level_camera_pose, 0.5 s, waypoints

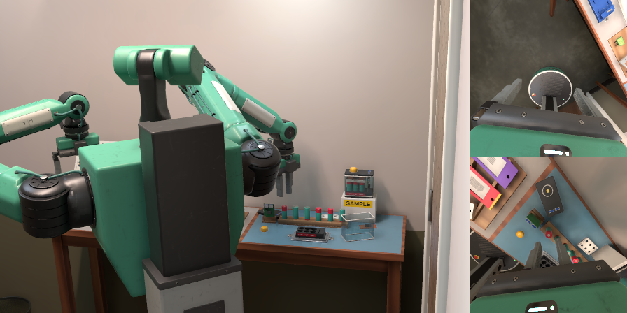R 131 695 1954, 0 100 0, 76 0 65, 30. L -455 528 1673, 0 100 0, 91 0 41, 110. Camera 806, -1 28 96, 100 5 0
R533674739500600500576500565030 L386632668500600500591500541110

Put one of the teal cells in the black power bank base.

R532680739500600500572500570030
